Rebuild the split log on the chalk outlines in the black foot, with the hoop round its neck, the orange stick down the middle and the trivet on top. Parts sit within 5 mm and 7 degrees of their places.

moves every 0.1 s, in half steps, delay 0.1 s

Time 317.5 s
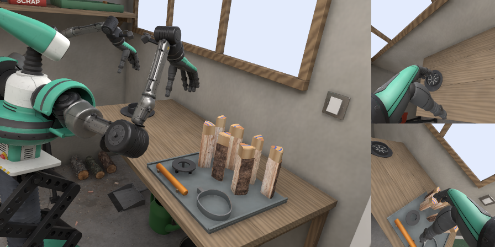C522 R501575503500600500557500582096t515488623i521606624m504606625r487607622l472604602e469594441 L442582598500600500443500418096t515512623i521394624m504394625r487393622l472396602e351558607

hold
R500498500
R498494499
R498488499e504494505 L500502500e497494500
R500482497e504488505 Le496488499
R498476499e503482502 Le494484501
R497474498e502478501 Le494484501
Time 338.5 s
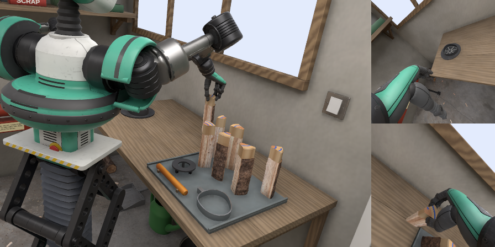C522 R542601578500600500581500559026t516526624i524566626m506567626r490543556l478542551e530520484 L386588585500600500473500404096t515512623i521394624m504394625r487393622l472396602e307548516

hold
hold
B503503501
B508510503
B514518505
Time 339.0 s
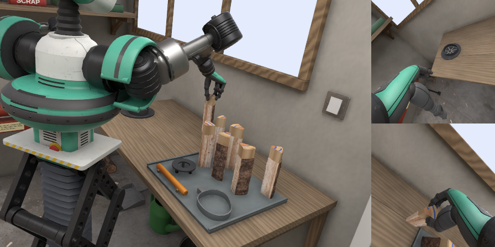C522 R541600579500600500580500560026t516526624i524566626m506567626r490543556l478542551e529520486 L385587586500600500474500404096t515512623i521394624m504394625r487393622l472396602e306548517

B520525507
B526532509
B531538511
Rt500519495i498490497r500501500 B535544512
B538547513
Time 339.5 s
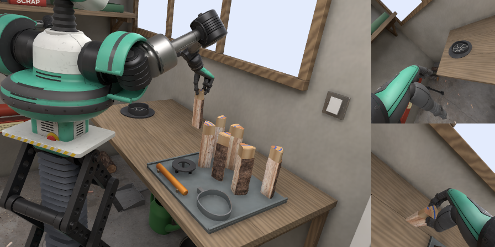C522 R526600602500600500578500562026t515525624i524566626m506567626r490543556l478542551e517520508 L370588604500600500477500403096t515512623i521394624m504394625r487393622l472396602e294548532

B540551514
R497498500 B542553515
B543554515
B543554515
B542553515
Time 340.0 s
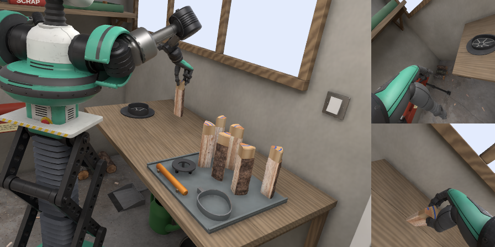C522 R501601636500600500575500566026t515525624i524566626m506567626r490543556l478542551e498520542 L345588631500600500482500402096t515512623i521394624m504394625r487393622l472396602e273548554

B541551514
B538548513
B535544512
B530538511
B526532509
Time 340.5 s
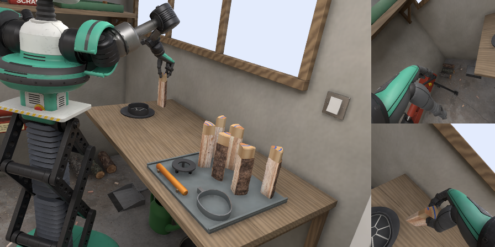C522 R477601666500600500572500570026t515525624i524565626m506567626r490543556l478542551e478520571 L322588653500600499486499401096t515512623i521394624m504394625r487393622l472396602e253548573

B520526507
Rt502519494 B515519505
B509510503
hold
hold
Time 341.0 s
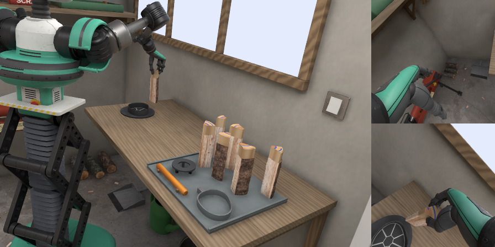C522 R468601676500600500571500571026t515525624i524566626m506567626r490543556l478542551e471520581 L313588661500600499488499401096t515512623i521394624m504394625r487393622l472396602e246548579

hold
hold
hold
hold
hold
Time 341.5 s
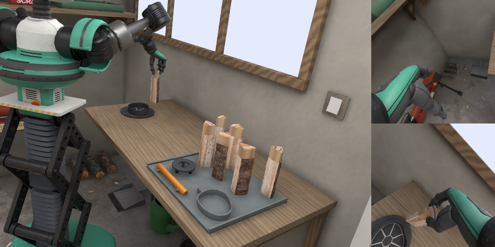C522 R469601675500600500571500571026t515525624i524566626m506567626r490543556l478542551e472520581 L314588660500600500488500401096t515512623i521394624m504394625r487393622l472396602e246548579

hold
hold
R496500489
R487504481e514504488
R478508466e523510482
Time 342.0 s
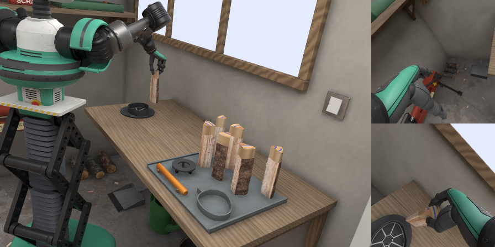C522 R468601674500600500571500571026t515525624i524566626m506567626r490543556l478542551e472520580 L314588660500600500488500401096t515512623i521394624m504394625r487393622l472396602e246548579

R471510459500502503500
R469508457
R470504460
R469502465
R471502471
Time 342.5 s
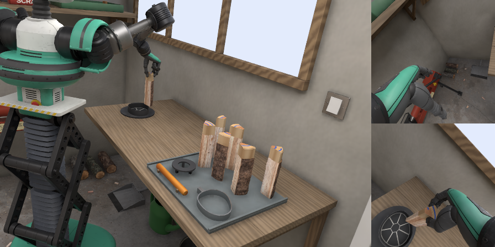C522 R460603663499600501571500570026t515525624i524566626m506567626r490543556l478542551e476519576 L314588660500600500488500401096t515512623i521394624m504394625r487393622l472396602e246548579

R478500479
R486500485t503519495
hold
hold
hold
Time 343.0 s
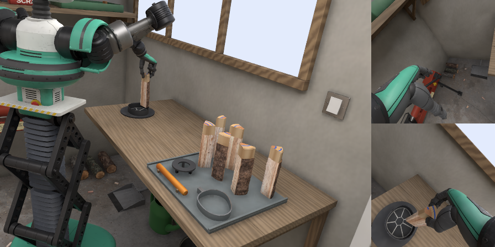C522 R457603661499600500571501570026t516525624i524566626m506567625r490543556l478542551e476518575 L314588660500600500488500401096t515512623i521394624m504394625r487393622l472396602e246548579

hold
hold
R498502496
R496506495
R498510496
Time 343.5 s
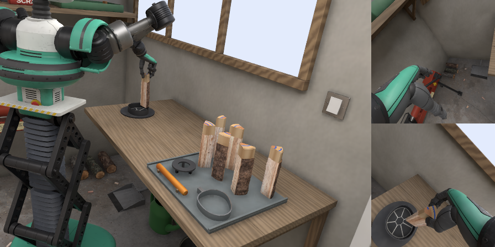C522 R457604660499600500571501570026t516525624i524566626m506567625r490543556l478542551e476518575 L314588660500600500488500401096t515512623i521394624m504394625r487393622l472396602e246548579

R498510499500498500500
R498510499
R498510499
R500510497t501519495
R501510498
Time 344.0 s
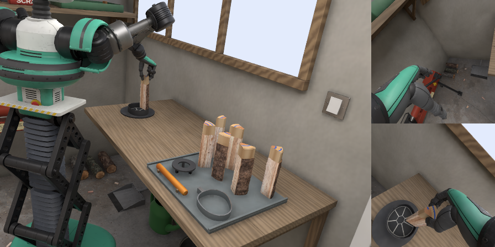C522 R456607660499600500571501571026t516525624i524566626m506567625r490543556l478542551e476519576 L314588660500600500488500401096t515512623i521394624m504394625r487393622l472396602e246548579

R500510500
R500510500
R498510499
R498510499
R498510499
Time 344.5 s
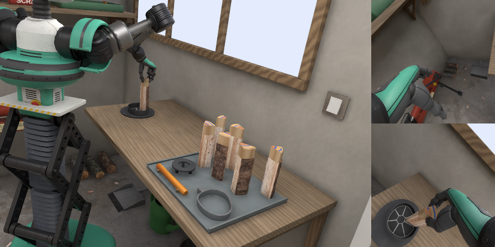C522 R456610660499600500571501571026t516525624i524566626m506567625r490543556l478542551e476521577 L314588660500600500488500401096t515512623i521394624m504394625r487393622l472396602e246548579

R500510500
R500510500
R500510500
R500510500
R500512500
